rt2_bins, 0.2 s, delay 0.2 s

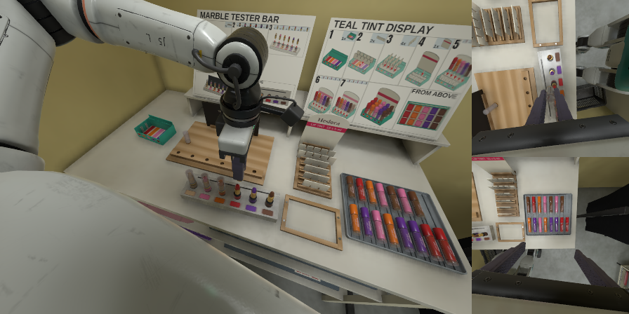R 420 -310 1132, 0 0 -100, 0 -100 0, 128. L 357 142 997, 1 0 -100, -97 -23 -1, 21. Base. Head 28 49. Camera 138 36 1335, 58 31 -76, 47 -88 0

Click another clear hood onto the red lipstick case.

0 128 128 128 128 128 128 0 128 128 125 128 128 128 234 128 128 128 128 128
